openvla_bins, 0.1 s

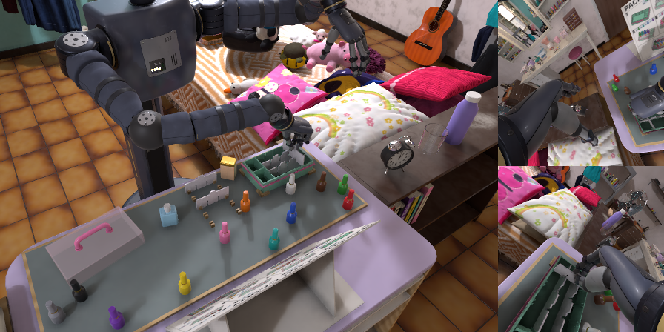R 138 -63 1155, 3 72 70, 81 -42 40, 0, tips 15 40 125, 25 54 126, 7 53 126, -10 43 56, -22 42 51. L 251 -283 1033, -3 73 68, -67 -52 53, 96, tips 15 12 123, 21 -106 124, 4 -106 125, -13 -107 122, -28 -104 102. Base. Camera 831, 3 -73 -68

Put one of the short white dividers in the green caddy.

128 130 130 128 128 128 1 128 128 128 128 128 128 128 128 128 128 128 128 128 128 128 128 128 128 128 128 128 255 128 128 128 128 128 128 128 128 128 128 128 128 128 128 128 128 128 128
